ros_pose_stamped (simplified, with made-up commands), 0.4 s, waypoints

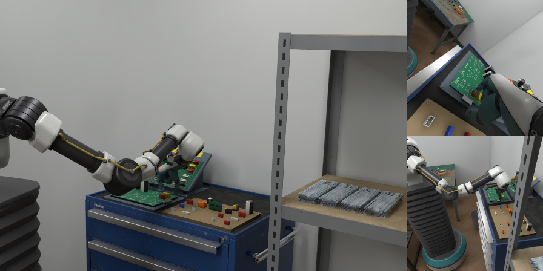R 519 -414 52, 18 0 -98, 27 96 5, 25, tips 15 19 124, 15 75 125, 6 44 74, -10 40 66, -22 39 59. Base. Camera -1174 -1110 590, 93 31 -18, 32 -95 3
pose: {position: {x: 0.5193, y: -0.4137, z: 0.0519}, orientation: {x: 0.140, y: 0.986, z: 0.015, w: 0.089}}
gripper: {position: 0.0253}
thumb: {thumb_x: 0.0148, thumb_y: 0.0190, thumb_z: 0.1242}
index: {index_x: 0.0147, index_y: 0.0751, index_z: 0.1251}
middle: {middle_x: 0.0064, middle_y: 0.0435, middle_z: 0.0742}
ring: {ring_x: -0.0095, ring_y: 0.0402, ring_z: 0.0658}
little: {little_x: -0.0216, little_y: 0.0391, little_z: 0.0593}
base: {forward: 0.0000, left: 0.0000, turn_left: 0.000}

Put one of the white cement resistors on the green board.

pose: {position: {x: 0.4396, y: -0.5050, z: 0.0437}, orientation: {x: 0.139, y: 0.986, z: 0.005, w: 0.088}}
gripper: {position: 0.0260}
thumb: {thumb_x: 0.0149, thumb_y: 0.0188, thumb_z: 0.1242}
index: {index_x: 0.0146, index_y: 0.0751, index_z: 0.1251}
middle: {middle_x: 0.0064, middle_y: 0.0436, middle_z: 0.0739}
ring: {ring_x: -0.0095, ring_y: 0.0398, ring_z: 0.0658}
little: {little_x: -0.0215, little_y: 0.0390, little_z: 0.0593}
base: {forward: 0.0000, left: -0.0001, turn_left: 0.000}
